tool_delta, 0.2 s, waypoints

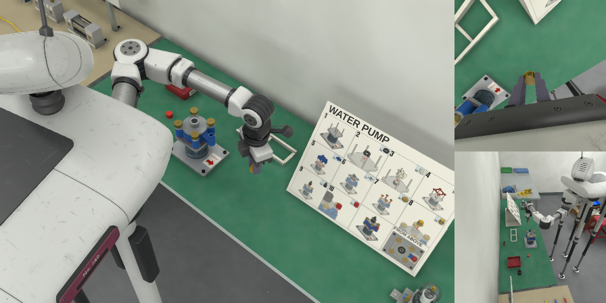R 66 1122 842, 0 100 0, 38 0 -92, 18. Base. Camera 1250, -1 78 62, 100 1 0

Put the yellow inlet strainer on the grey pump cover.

R476448469500499493498 B500500500
